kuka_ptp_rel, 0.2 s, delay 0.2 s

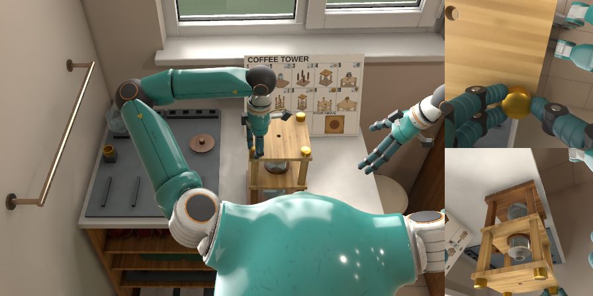R joints 61 86 -21 131 -61 76 79, 328 -171 1133, 14 53 -84, -97 24 0, 126, tips 0 -75 146, 12 74 147, -12 74 147. L joints 105 62 -64 124 -66 97 -80, 318 125 1107, 0 3 -100, -98 -21 -1, 19, tips 0 18 145, 12 -18 146, -12 -17 147. Torso joints 484. Base. Camera -471 96 1971, 67 10 -74, 11 -99 -4

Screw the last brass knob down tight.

R: PTP_REL {A1 0.08, A2 0.12, A3 0.15, A4 0.11, A5 0.10, A6 -0.01, A7 0.08}
L: PTP_REL {A1 -2.04, A2 -0.12, A3 3.06, A4 0.83, A5 -0.93, A6 1.36, A7 -24.62}
L: GRIP(4.1)
